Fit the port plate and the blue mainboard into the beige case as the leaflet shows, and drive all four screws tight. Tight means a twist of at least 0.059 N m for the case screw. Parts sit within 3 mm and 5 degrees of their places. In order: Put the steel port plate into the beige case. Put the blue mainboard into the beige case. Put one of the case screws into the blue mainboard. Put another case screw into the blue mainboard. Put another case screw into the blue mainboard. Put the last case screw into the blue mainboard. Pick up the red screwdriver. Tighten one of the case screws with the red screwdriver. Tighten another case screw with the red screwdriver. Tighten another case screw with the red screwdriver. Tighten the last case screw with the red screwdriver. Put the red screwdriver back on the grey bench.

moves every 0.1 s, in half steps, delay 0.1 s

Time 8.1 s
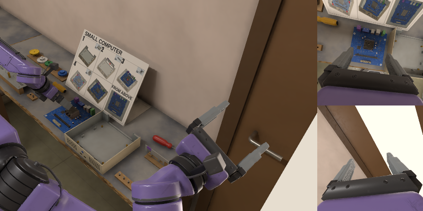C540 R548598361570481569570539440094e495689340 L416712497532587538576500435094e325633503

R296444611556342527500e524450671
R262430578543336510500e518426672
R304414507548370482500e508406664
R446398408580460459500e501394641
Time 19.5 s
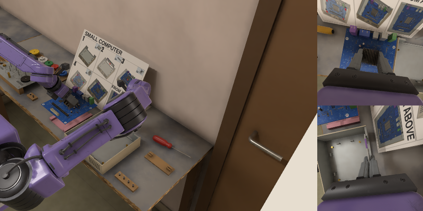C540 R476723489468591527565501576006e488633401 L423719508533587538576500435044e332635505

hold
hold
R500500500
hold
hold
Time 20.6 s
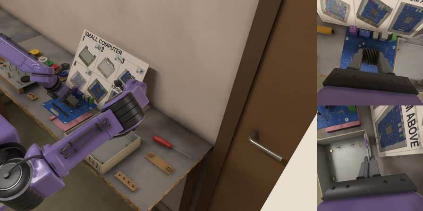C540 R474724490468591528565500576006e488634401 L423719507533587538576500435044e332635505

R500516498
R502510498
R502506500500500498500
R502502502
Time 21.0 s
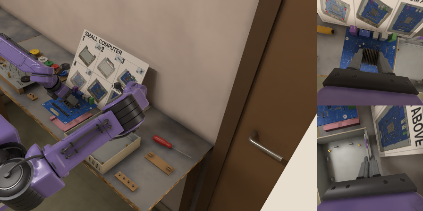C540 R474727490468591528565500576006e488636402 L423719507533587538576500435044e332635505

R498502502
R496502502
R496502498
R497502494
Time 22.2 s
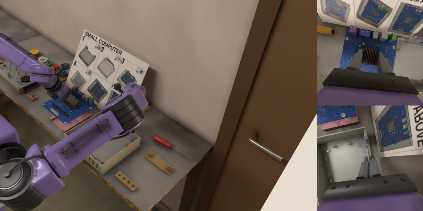C540 R474728490468591528565500576006e488636402 L423719507533587538576500434044e332635505

R500504496
R500506498
R502506500
hold
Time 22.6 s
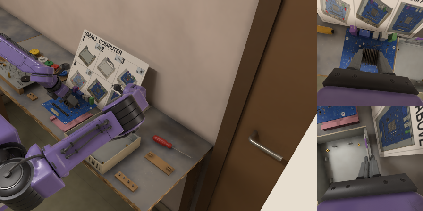C540 R474729490468591528565500576006e488636402 L423719507533587538576500435044e332635505

hold
hold
R500518500
R500534500e497520508
R500548498e495526514
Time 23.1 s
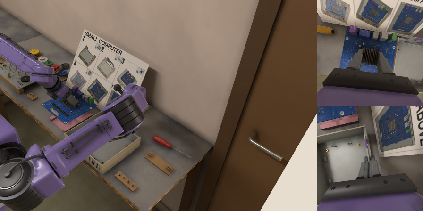C540 R474730490468591527565500576006e488637402 L423719507533587538576500435044e332635505

R500548498
R500538500
R500528500
hold
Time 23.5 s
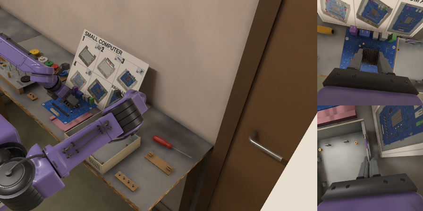C540 R474737490468591527565500576006e487641404 L423719507533587538576500435044e332635505

hold
hold
hold
R500506498500500500516
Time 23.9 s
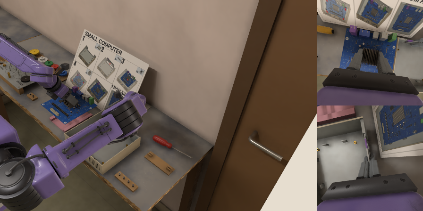C540 R474738490468591528565500576006e487643405 L423719507533587538576500435044e332635505

hold
L500498500
hold
R498494498
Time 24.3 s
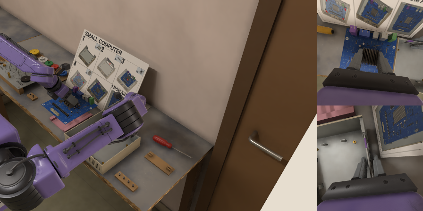C540 R474739490468591528565500576022e487643405 L423719508533587538576500435044e332635505

R498472500
R500446500
R500418498
R501402490
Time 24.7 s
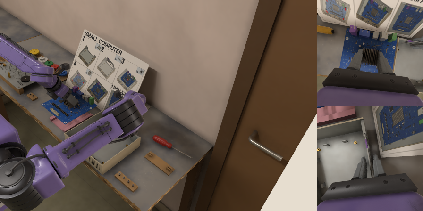C540 R474736490468591528566500576022e488641404 L423719508533587538576500435044e332635505

R504412462
R509432429e524428436 L502498496
R514458395e532430415 L518498482
R516474371 L540498462
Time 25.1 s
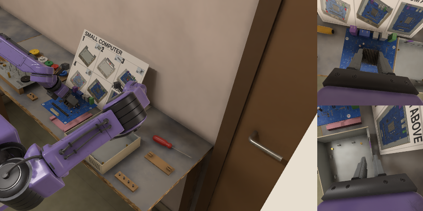C540 R475723486469591528566499576022e490631398 L423719508533587538576500435044e332635505

R518484359498500502500 L566496438502500500500
R518490353498500502496 L584496422
R520496355494500497500 L597498409
R520500357489500491500e500448412 L602498401
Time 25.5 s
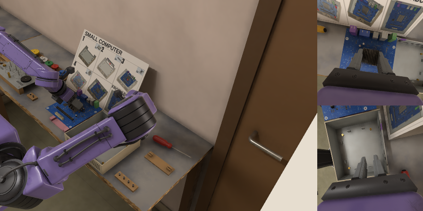C540 R478719463469591528566499575018e497620377 L433719499532587538576501435044e348633505

R519508365480500480500 L604498397
R520516371471500469500 L606498398
R522524380464502460500 L604498399
R525530388458502456500 L600500405
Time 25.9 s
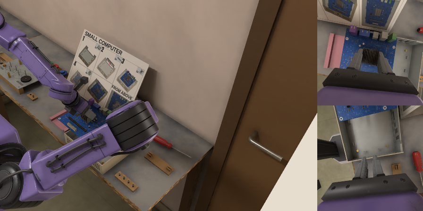C540 R481720445476595522566499575018e494612370 L447719486532587539576501435044e364634502

R523540410463502462500 L584508424
R518550435473502471500e444474577 L563522446
R512560463484500482500e467502571 L541538472
R506562482 L523552492
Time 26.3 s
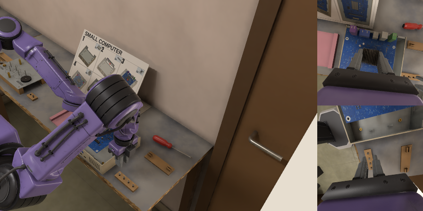C540 R484725430496600504567500575018e484603378 L461720473532587538576501435044e381636494

R503548492 L512556503
L506552505
L502534502
hold
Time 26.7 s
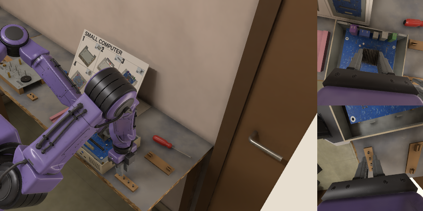C540 R485734428500600500566500575018e482606386 L465728472532587538576500435044e385642492

hold
hold
hold
hold
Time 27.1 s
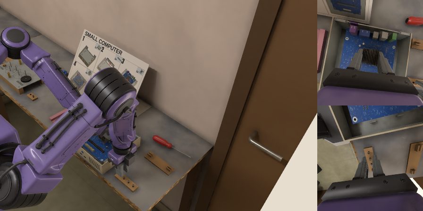C540 R485734428500600500566500575018e482606386 L465731472533586538576500435044e385643492

hold
L502504502
L505510507
L505514507
R498502502 L504514504
R493512505 L502514500
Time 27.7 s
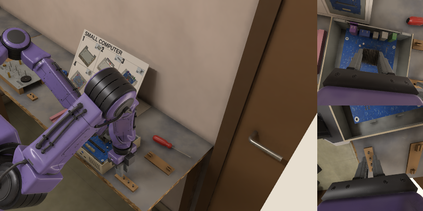C540 R485734428500600500566500575018e482606386 L465732473533587538576500435044e386645492

R487524507 L500514500
R487532507 L500514500
R489530505 L500514500
R496522504
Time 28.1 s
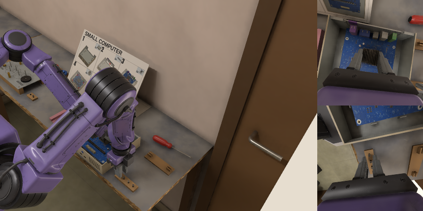C540 R484737428500600500566500575018e482608389 L465735473533587538576500435044e386646492

hold
hold
R500500498500500500482
hold
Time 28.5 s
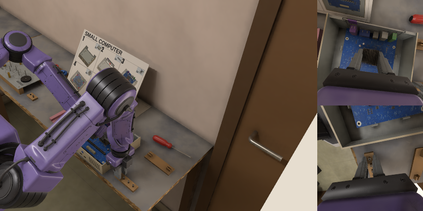C540 R483739429500600500566500575018e482610391 L466736473533586538576500435044e386647492

hold
R500500500
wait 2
L500504500500500502514
hold
